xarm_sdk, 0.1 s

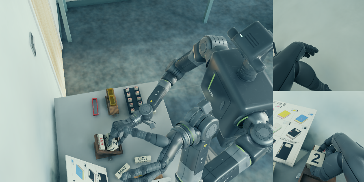R 502 -36 91, 59 50 -63, 74 -1 68, 21, tips 15 22 124, 15 71 125, 7 45 62, -10 43 55, -22 42 51. L 508 284 751, 96 -24 11, -23 -97 -8, 96, tips 15 12 123, 21 -106 124, 4 -106 125, -13 -107 122, -28 -104 102. Base. Camera 562 520 1354, -16 -54 -82, -97 23 3
right.set_servo_cartesian([501.7, -35.5, 90.8, 133.0, -22.1, 111.2])
right.set_gripper_position(189)
right.move_thumb(14.8, 21.8, 124.0)
right.move_index(14.8, 71.2, 125.2)
right.move_middle(6.7, 45.1, 62.5)
right.move_ring(-10.1, 43.3, 55.5)
right.move_little(-21.9, 41.5, 51.1)
left.set_servo_cartesian([507.6, 283.7, 751.4, -37.5, -82.1, -156.4])
left.set_gripper_position(850)
left.move_thumb(15.0, 12.0, 123.1)
left.move_index(21.1, -105.6, 124.2)
left.move_middle(4.0, -106.2, 125.3)
left.move_ring(-12.6, -106.9, 121.5)
left.move_little(-28.1, -104.4, 102.2)
base.move(0.0, 0.0, 0.0)

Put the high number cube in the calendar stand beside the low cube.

right.set_servo_cartesian([506.0, -35.5, 88.1, 139.0, -24.3, 108.8])
right.set_gripper_position(57)
right.move_thumb(16.1, 39.0, 120.1)
right.move_index(17.1, 54.0, 121.2)
right.move_middle(6.7, 45.1, 62.4)
right.move_ring(-10.5, 42.8, 55.6)
right.move_little(-21.5, 41.5, 51.2)
left.set_servo_cartesian([508.0, 283.1, 751.4, -37.6, -82.1, -156.3])
